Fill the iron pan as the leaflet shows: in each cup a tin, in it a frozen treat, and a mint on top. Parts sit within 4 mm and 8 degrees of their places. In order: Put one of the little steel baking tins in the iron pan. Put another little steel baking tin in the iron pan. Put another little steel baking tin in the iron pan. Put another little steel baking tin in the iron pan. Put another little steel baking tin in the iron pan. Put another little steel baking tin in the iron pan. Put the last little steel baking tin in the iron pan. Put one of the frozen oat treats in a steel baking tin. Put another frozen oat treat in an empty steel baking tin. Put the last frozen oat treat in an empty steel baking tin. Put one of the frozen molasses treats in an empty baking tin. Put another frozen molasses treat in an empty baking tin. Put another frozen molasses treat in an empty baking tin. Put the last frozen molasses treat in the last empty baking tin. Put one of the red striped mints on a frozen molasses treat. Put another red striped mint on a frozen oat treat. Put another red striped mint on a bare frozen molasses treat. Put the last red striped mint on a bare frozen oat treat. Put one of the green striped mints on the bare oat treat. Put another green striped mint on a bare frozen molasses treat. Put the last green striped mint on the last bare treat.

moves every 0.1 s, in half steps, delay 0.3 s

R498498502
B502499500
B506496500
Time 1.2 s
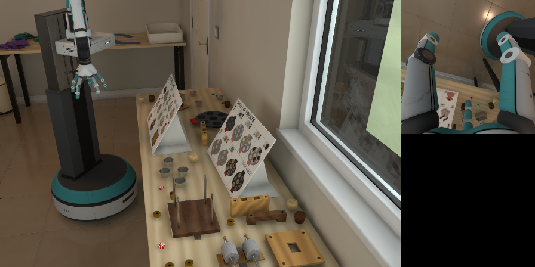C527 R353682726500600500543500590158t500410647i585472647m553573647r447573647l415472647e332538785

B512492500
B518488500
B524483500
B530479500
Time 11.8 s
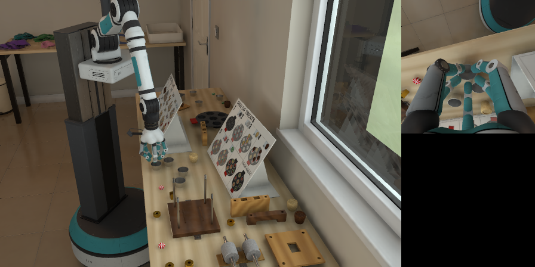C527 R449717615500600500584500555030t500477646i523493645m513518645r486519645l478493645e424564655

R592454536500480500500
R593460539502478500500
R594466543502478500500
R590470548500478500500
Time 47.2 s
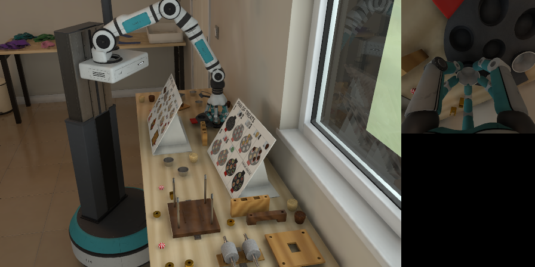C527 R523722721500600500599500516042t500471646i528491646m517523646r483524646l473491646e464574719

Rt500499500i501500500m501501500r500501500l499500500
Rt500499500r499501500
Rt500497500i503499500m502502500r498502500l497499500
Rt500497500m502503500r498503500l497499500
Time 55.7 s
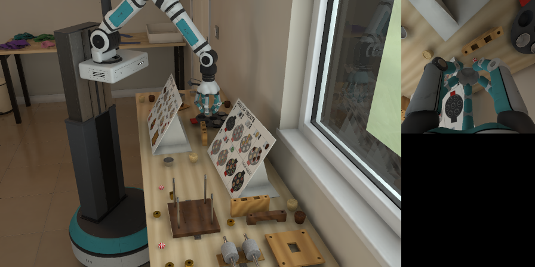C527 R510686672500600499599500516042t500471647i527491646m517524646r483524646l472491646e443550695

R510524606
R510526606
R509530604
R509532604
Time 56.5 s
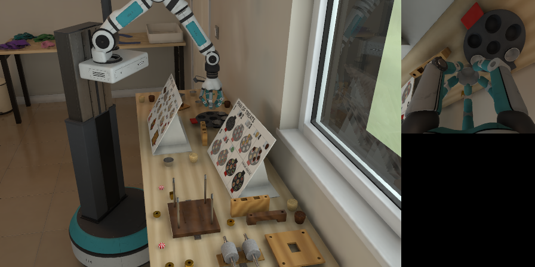C527 R516698718500600499599500516042t500471646i527491646m517524646r483524646l472491646e452555717

R503544550
R501530526
R500512508i495500498m497495498l505501498
R498502500
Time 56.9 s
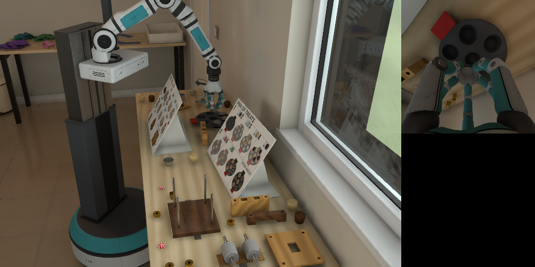C527 R519709736500600499599501516042t500471646i527491646m517524646r483524646l472491646e458563727

hold
hold
hold
hold
hold
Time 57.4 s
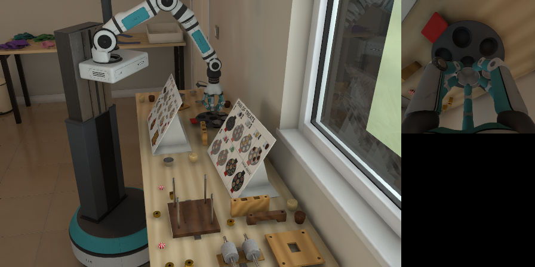C527 R519712738500600500599500516042t500471646i527491646m517524646r483524646l472491646e460567729

R495498497
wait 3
R498506498i496501498m496496498
R498518498
R498532500
R498540500
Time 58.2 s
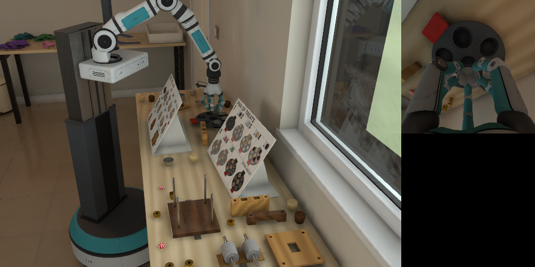C527 R519712738500600500599500516042t500471646i527491646m517524646r483524646l472491646e459566729

R496540499
R498530498t500503499i497501500m497497499r503497499l504501499
R498518498t500501500i499500500m499499500r501499500l501500500
R498512498t500499500i500500499m500501500r499500500l499500500
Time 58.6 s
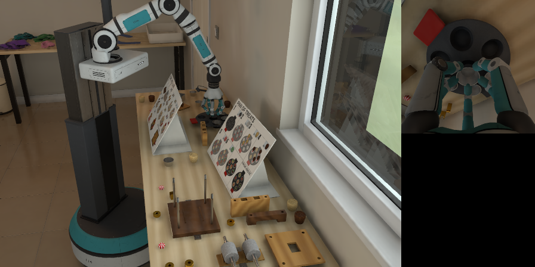C527 R519720738500600500599500516042t500471646i527491646m517524646r483524646l472491646e462571729

R498506500i501500500r499500500
Rt500499500i501500500m501501500r500501500l499500500
Rt500499500i501499500r500501500
Rt500497500i503499500m502502500r498503500l497499500
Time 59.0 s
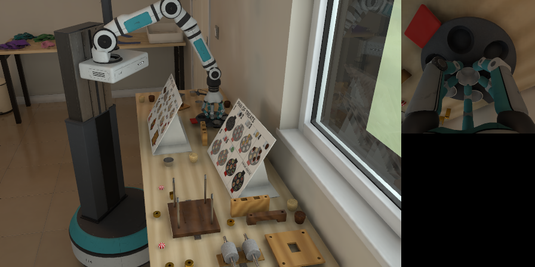C527 R519724737500600500599500516045t500470647i528491646m518525646r482524647l471490646e464575729

R498498498m502502500
hold
R498496498t500498500i502499500m501501500
R498484500
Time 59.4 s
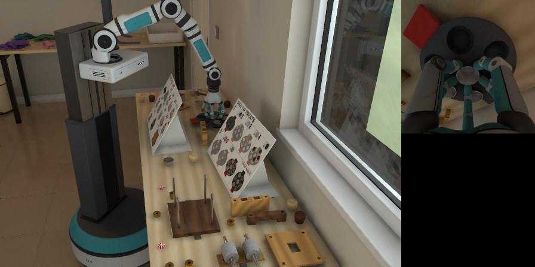C527 R519725738500600500599500516049t500468647i530490646m519526646r481526647l469490646e464576730

R495470505t500498500i502499500m501501500r500501500l499500500
R490448520500498500500t500496500i505499500m503504500r498503500l496499500
R483432540
R478430565500498500500r498503500
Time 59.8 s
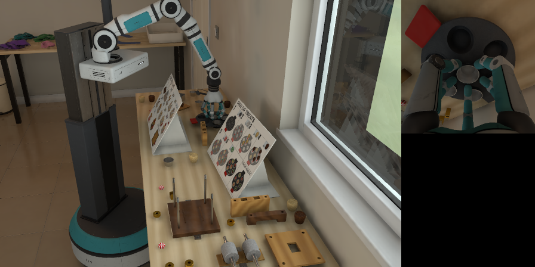C527 R519723738500600500599500516053t500466647i532489646m520527647r480528647l468490646e464575730

R469442581
R464460592500496500500
R461474597
R460484599502496502500
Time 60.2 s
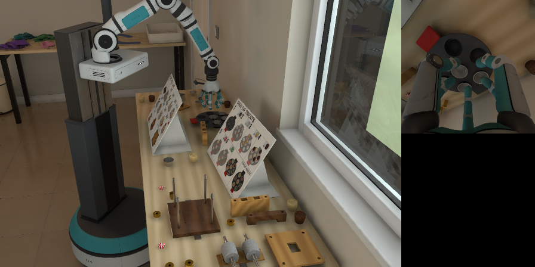C527 R515710748500600500599500517060t500462647i536488646m523531647r478531647l464489646e458565734

R460492601502494502500
R460500601
R462510599500496500500
R466524590
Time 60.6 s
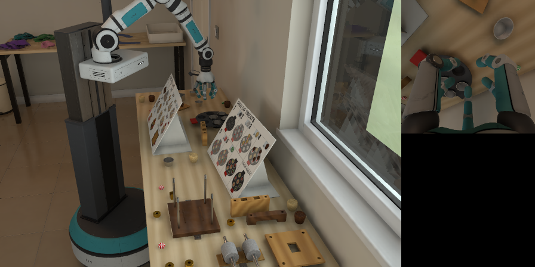C527 R507705769500600500598500520061t500462647i537488646m523531647r477531647l464489646e451560744

R470536577502498500500
R479534553502498500500
R487524529
R494512509
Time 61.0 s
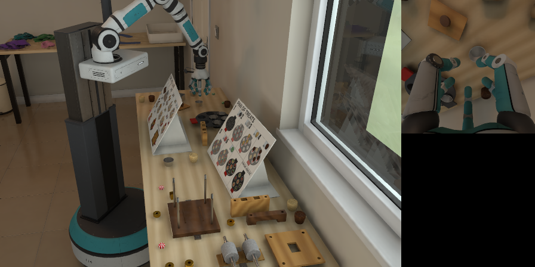C527 R500709790500600499598500522061t500462647i537488646m523531647r477531647l464489646e448563756

hold
hold
R498506500t500502500i499500501m499499500r501498500l501500501
R498518500i499500500m498498499r502498499l502500500
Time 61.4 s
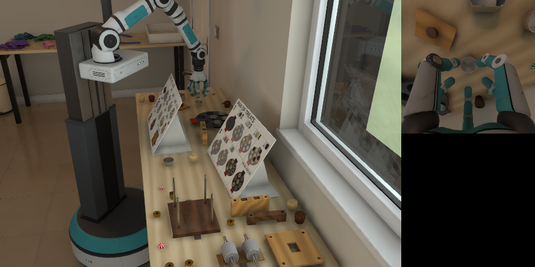C527 R498714796500600500597500523061t500462647i537488646m523531647r477531647l464489646e448568761

R498534500t500505498i494502498m496494498r504494498l506502498
R498542500t500501500i499500500m500500501r500499500l501500500
R498540498t500499501i500500501m500500501
R498530498t500498501r499502501
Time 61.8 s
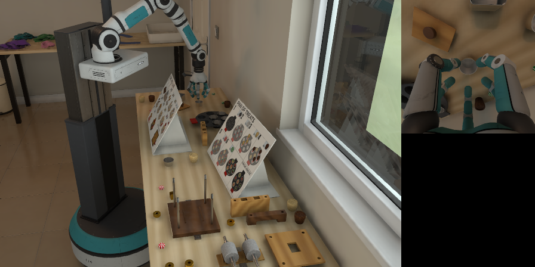C527 R498717796500600500597500523057t500464647i536488646m522530646r478530646l465489647e449570762

R498520498
R498512498t500502500i498501500m499498500r501499500l501501500
R498504500t500505500i495502500m497496500r503496500l505502500
R498500500t500505500i495502500m497496500r505493500l508503500
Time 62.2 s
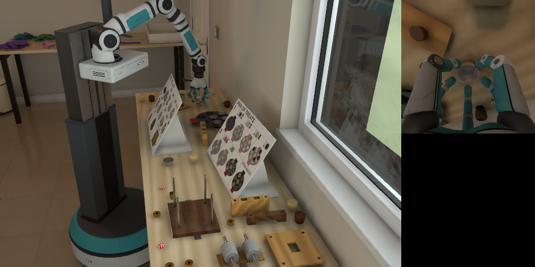C527 R498725796500600500597500523056t500464647i535489647m521529647r479529646l466489647e451576764

Rt500505500i495502500m497496500r503496500l505501500
R498498498t500505500i494502500m497496500r503496500l505501500
Rt500505500i495501500m497496500r502497500l504501500
Rt500503498i496501498m497496498r503496498l505502498
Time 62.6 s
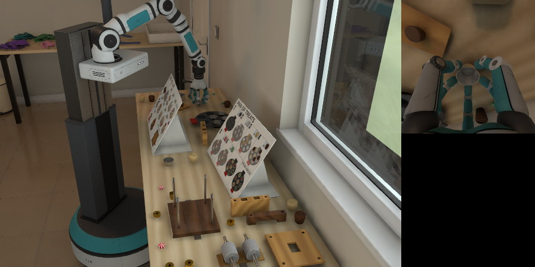C527 R498726796500600500597500523047t500468647i531490647m519526647r482525647l471491647e452578764

R498496498t500504498i494502497m496495497r504494497l507502497
R498486498l506502497
R499472496t500504498
R503448485i495501498
R507430470
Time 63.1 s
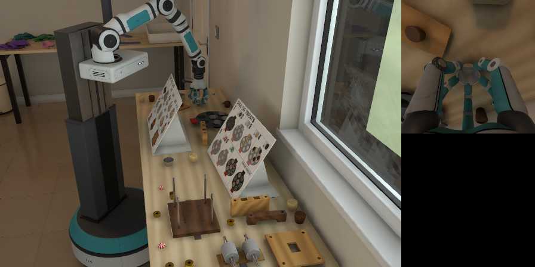C527 R498726796500600500597500523043t500470647i528491647m518524647r483523647l473491647e452578764

R515424448
R521432429
R529450415
R534468408
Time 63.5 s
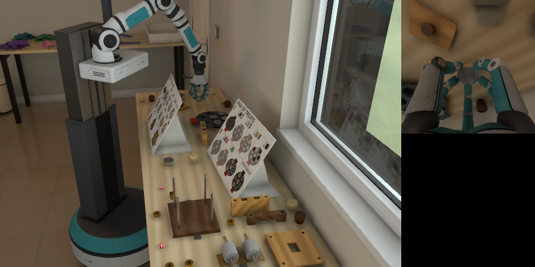C527 R499716793500600500597500523043t500470646i528491647m518524647r483523646l473491646e450570760

R537486405
R537502405
R533518414
R527530426
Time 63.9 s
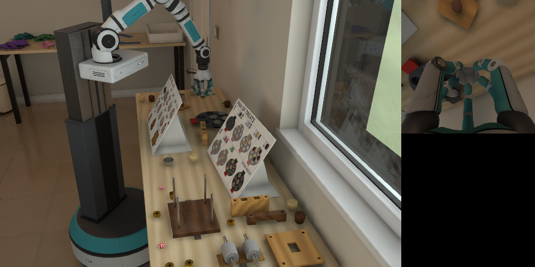C527 R505706776500600501597500523043t500470646i528491647m518524647r483523646l473491646e450561749

R517530450
R509520472
R502508487
hold
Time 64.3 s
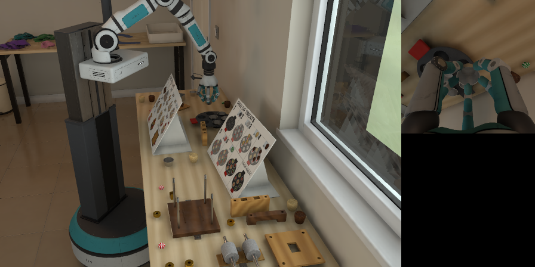C527 R513709758499600501597500523043t500470646i528491647m518524647r483523646l473491646e455564740

hold
hold
R498508500
R498520500
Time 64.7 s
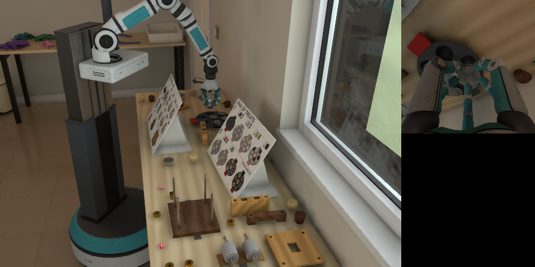C527 R515712754500600500597500523043t500470646i528491647m518524647r483523646l473491646e457566738

R498534498
R498540498
R496540499
R498530500t500503499i497502498m497497498r503497498l504501498
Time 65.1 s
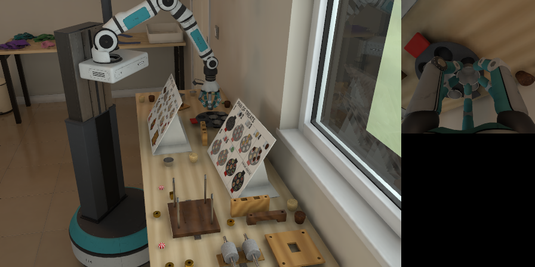C527 R515715754500600500597500523043t500470646i528491647m518524647r483523646l473491646e458568738

R498518500t500501500i499501500m499499500r501499500l501500500
R496512499t500499500i500499500m500501500r499500500l499500500
Ri500499500
R498502498t500499500i501500500m501501500r500501500l499500500
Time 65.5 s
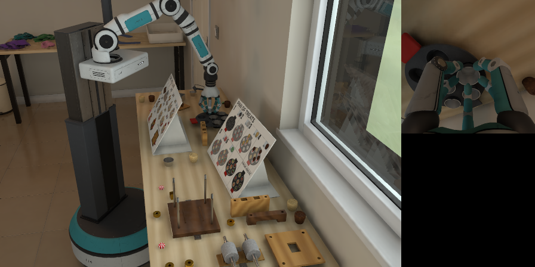C527 R515723754500600500597500523043t500470646i528491646m518524646r483523646l473491646e461574739

Rt500499500i501500500r500501500
Rt500497500i503499500m502502500r498503500l497499500
Rt500497500i503499500m502503500
Ri503499500r498503500l496499500
